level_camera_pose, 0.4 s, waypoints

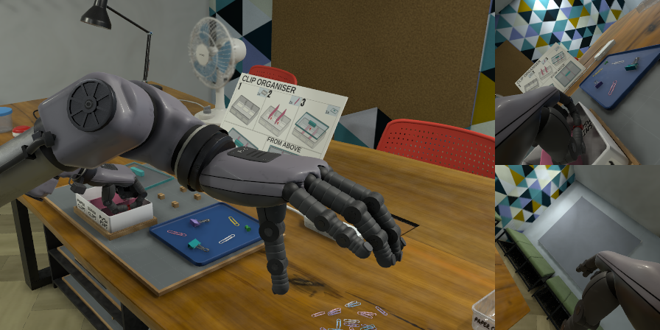R 77 253 400, 45 82 -34, 77 -55 -31, 96, tips 15 -12 123, 26 105 124, 5 106 125, -16 106 122, -40 102 103. L -274 538 1080, 15 96 21, -83 24 -50, 0, tips 16 -37 108, 22 -55 110, 5 -44 63, -12 -43 56, -28 -39 52. Base. Camera 589, 0 37 93, 100 0 0
R519563350545582466577445469096t500500500i500500500m500500500r500500500l500500500 L432634520515596521417524450000t500500500i500500500m500500500r500500500l500500500 B500500500

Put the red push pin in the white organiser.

L432637520515597521417524450000t501497499i500505497l500501501
